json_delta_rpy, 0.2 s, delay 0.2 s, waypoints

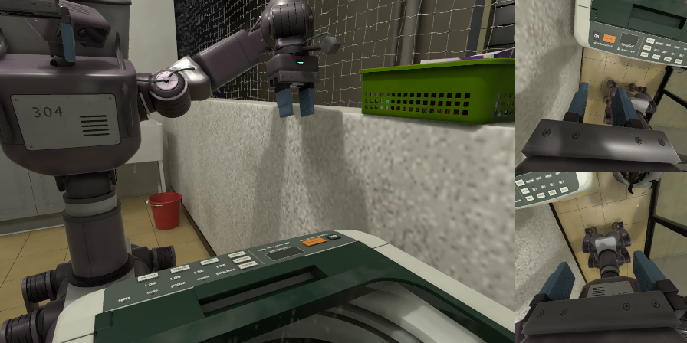R 459 -12 1220, 0 0 -100, 0 -100 0, 94. L 507 428 1124, 23 0 -97, 0 -100 0, 40. Camera 1030 90 1163, -87 42 -26, 43 90 0

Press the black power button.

{"right": {"position": {"x": 0.3, "y": 0.2, "z": -0.2}}, "left": {"position": {"x": 43.8, "y": 7.6, "z": -33.5}, "rotation": {"roll": -0.2, "pitch": -8.0, "yaw": 0.0}, "grip": 0.00}}
